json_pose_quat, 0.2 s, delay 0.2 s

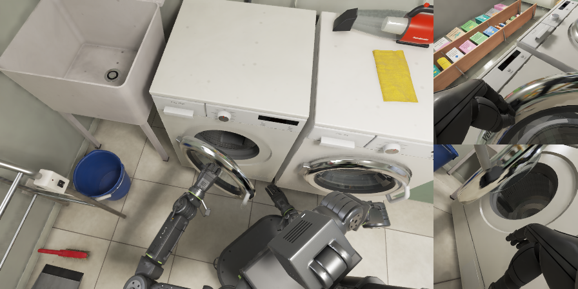R 265 -221 280, 42 -19 -89, 90 -5 43, 81, tips 13 -10 103, 18 89 104, 3 90 105, -10 89 102, -23 87 87. L 454 -35 597, 37 -75 -55, -1 59 -81, 0, tips 12 -34 105, 18 -42 105, 4 -41 105, -10 -42 102, -23 -44 92. Camera 170 156 1579, 35 -23 -91, -61 -79 -3
{"right": {"position": [0.265, -0.221, 0.280], "rotation": [0.218, 0.720, 0.652, 0.092], "gripper": 0.081, "thumb": [0.013, -0.010, 0.103], "index": [0.018, 0.089, 0.104], "middle": [0.003, 0.090, 0.105], "ring": [-0.010, 0.089, 0.102], "little": [-0.023, 0.087, 0.087]}, "left": {"position": [0.454, -0.035, 0.597], "rotation": [0.165, -0.087, 0.876, -0.445], "gripper": 0.000, "thumb": [0.012, -0.034, 0.105], "index": [0.018, -0.042, 0.105], "middle": [0.004, -0.041, 0.105], "ring": [-0.010, -0.042, 0.102], "little": [-0.023, -0.044, 0.092]}}

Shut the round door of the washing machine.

{"right": {"position": [0.265, -0.221, 0.281], "rotation": [0.217, 0.721, 0.651, 0.092], "ring": [-0.010, 0.090, 0.102], "little": [-0.024, 0.088, 0.086]}, "left": {"position": [0.427, -0.129, 0.572], "rotation": [0.229, -0.028, 0.864, -0.448], "thumb": [0.013, -0.039, 0.103], "index": [0.017, -0.039, 0.104], "middle": [0.004, -0.040, 0.105]}}
